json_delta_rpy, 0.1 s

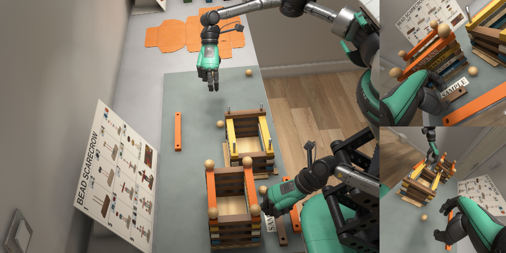R 583 -194 1024, -1 1 -100, 17 99 1, 44, tips 15 17 124, 23 76 125, 6 76 125, -9 40 65, -21 39 59. L 441 281 905, 0 -2 -100, -100 4 0, 27, tips 15 -26 125, 23 -67 125, 7 -68 125, -10 -40 66, -21 -39 60. Base. Camera 624 979 1886, 4 -74 -67, -100 3 -10

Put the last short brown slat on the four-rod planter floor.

{"left": {"position": {"x": -0.2, "y": 0.1, "z": -6.5}}}
